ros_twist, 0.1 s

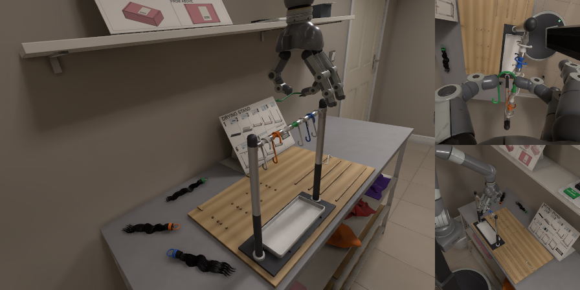R 447 -99 431, 0 -1 -100, -97 24 0, 26, tips 0 -27 158, 30 100 174, 0 22 160, -30 100 174. Base. Camera 314 541 588, 49 -76 -42, -86 -49 -12

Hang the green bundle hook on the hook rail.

twist: {linear: {x: -0.008, y: 0.236, z: -0.054}, angular: {x: 0.03, y: -0.02, z: -0.82}}
gripper: {position: 0.012}
thumb: {thumb_x: 0.000, thumb_y: 0.000, thumb_z: 0.000}
index: {index_x: 0.000, index_y: 0.000, index_z: 0.000}
middle: {middle_x: 0.000, middle_y: 0.000, middle_z: 0.000}
ring: {ring_x: 0.000, ring_y: 0.000, ring_z: 0.000}
cmd_vel: {linear: {x: 0.000, y: 0.000}, angular: {z: 0.00}}
